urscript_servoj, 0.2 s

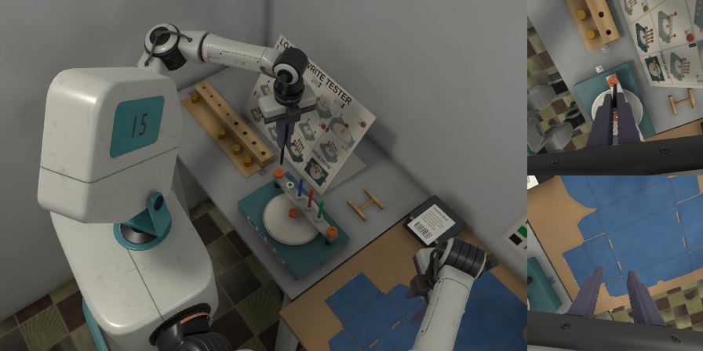R joints 123 53 -119 87 -71 89 -126, 497 -349 1040, 1 1 -100, -43 -90 -1, 40. L joints 112 32 -96 88 -72 97 -45, 488 154 1077, 0 0 -100, 98 -18 0, 7. Torso joints 370. Base. Camera 41 -422 1997, 31 46 -83, 85 -53 2
servoj([2.1431, 0.9262, -2.0724, 1.5147, -1.2346, 1.5565, -2.1905]) # right
rq_move(176) # right
servoj([1.9495, 0.5563, -1.6674, 1.5282, -1.2576, 1.6921, -0.7787]) # left
rq_move(241) # left
set_torso([0.370])
set_base([0.000, 0.000, 0.0000])

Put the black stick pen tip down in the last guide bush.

servoj([2.1432, 0.9261, -2.0722, 1.5154, -1.2341, 1.5564, -2.1896]) # right
servoj([1.9465, 0.4740, -1.6509, 1.4881, -1.2464, 1.6877, -0.7338]) # left
rq_move(244) # left
